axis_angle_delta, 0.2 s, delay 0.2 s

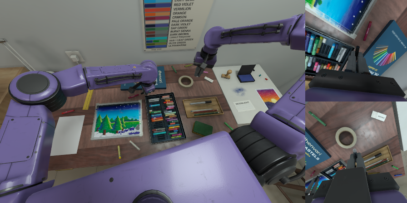R 475 -398 142, 0 0 -100, -52 -85 0, 9. L 486 -89 80, 22 4 -98, 96 18 22, 9. Base. Head -17 61. Camera 113 -19 635, 47 -14 -87, -29 -96 0

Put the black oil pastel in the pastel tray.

right position: 0.0 0.0 0.0; gripper: 0.0
left position: -2.0 -3.9 -3.9; rotation: 0.00 -0.13 -0.99 18.6; gripper: 0.7
base: 0.0 0.0 0.0
head: 0.1 -0.1
